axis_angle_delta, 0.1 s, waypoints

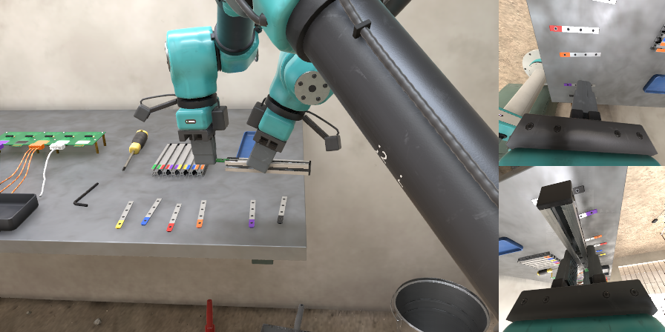R 645 25 120, 30 28 -91, -68 73 0, 20. L 720 94 120, -4 -4 -100, 68 -74 1, 0. Camera 38 476 463, 74 -52 -42, -59 -81 -4

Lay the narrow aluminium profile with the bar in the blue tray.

right position: 0.0 0.0 0.0; rotation: -0.26 -0.84 -0.48 0.3; gripper: 0.0
left position: -0.8 -0.7 0.0
